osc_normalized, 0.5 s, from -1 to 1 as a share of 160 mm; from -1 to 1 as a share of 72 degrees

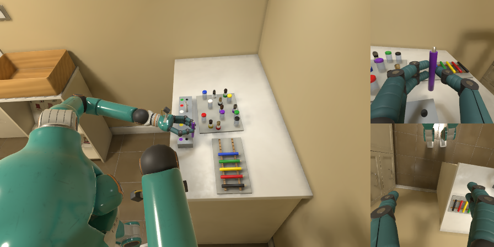R 336 -79 1080, 0 0 -100, 0 100 0, 126, tips 0 -75 146, 12 74 147, -12 74 147. L 466 313 926, 89 -43 -14, -42 -90 9, 9, tips 0 13 145, 12 -13 146, -12 -13 146. Base. Camera 367 -309 1670, 8 66 -75, 98 -20 -7

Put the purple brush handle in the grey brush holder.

[0.000, 0.000, 0.000, 0.000, 0.000, 0.000, -1.00, 0.000, 0.000, 0.000, 0.000, 0.000, 0.000, 0.000, 0.000, 0.000, -0.148, 0.124, -0.081, 0.027, -0.059, -0.007, 1.00, 0.000, 0.000, 0.000, 0.000, 0.000, 0.000, 0.000, 0.000, 0.000, 0.000, 0.000, 0.000]
